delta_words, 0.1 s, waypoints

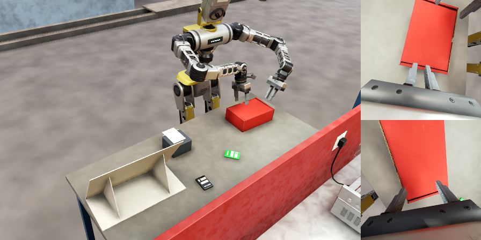R 400 977 1552, 16 97 -18, 54 -23 -81, 75. L 577 983 1609, -38 89 -25, -54 0 84, 19. Base. Camera 1117, 2 59 81, 100 -3 0

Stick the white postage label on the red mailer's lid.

R left 24 up 7 near 26 tipnear 2 ccw 1 tipright 2 L up 6 near 5 tipright 1 B500500500
